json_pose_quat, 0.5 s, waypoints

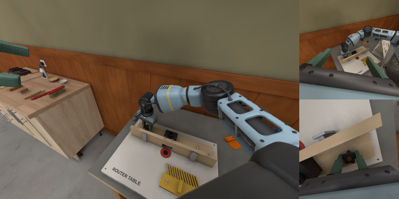R 543 -175 54, 0 1 -100, 82 57 0, 37. L 401 141 526, 25 -88 -40, -96 -17 -21, 110. Base. Camera 105 -30 593, 77 -28 -57, -34 -94 0
{"right": {"position": [0.543, -0.175, 0.054], "rotation": [0.003, -0.464, -0.886, -0.003], "gripper": 0.037}, "left": {"position": [0.401, 0.141, 0.526], "rotation": [0.279, 0.605, -0.579, 0.470], "gripper": 0.110}, "base": [0.000, 0.000, 0.000]}

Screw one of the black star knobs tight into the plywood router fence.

{"right": {"position": [0.542, -0.179, 0.054], "rotation": [0.001, -0.863, -0.504, 0.001], "gripper": 0.032}, "left": {"position": [0.401, 0.140, 0.526]}}
